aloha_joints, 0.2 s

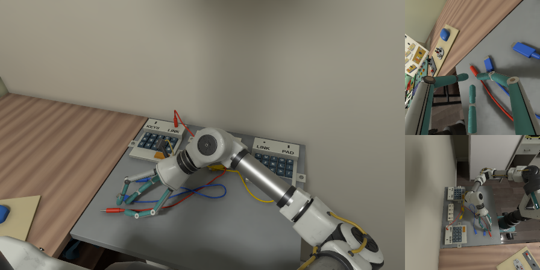R joints 57 34 -62 110 -77 70 -53, 344 128 37, -35 72 -60, 26 -54 -80, 22, tips 0 -17 199, 15 9 199, -15 9 200. Torso joints 290. Base. Camera -21 -202 673, 71 22 -67, 28 -96 -2
[0.994, 0.593, -1.087, 1.922, -1.341, 1.218, -0.933, 0.13, 0.000, -0.017, 0.199, 0.015, 0.009, 0.199, -0.015, 0.009, 0.200, 0.290, 0.000, 0.000, 0.000]

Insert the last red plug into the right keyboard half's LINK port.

[0.994, 0.579, -1.095, 1.925, -1.356, 1.209, -0.918, 0.09, 0.000, -0.014, 0.198, 0.010, 0.006, 0.197, -0.009, 0.006, 0.198, 0.290, 0.000, 0.000, 0.000]
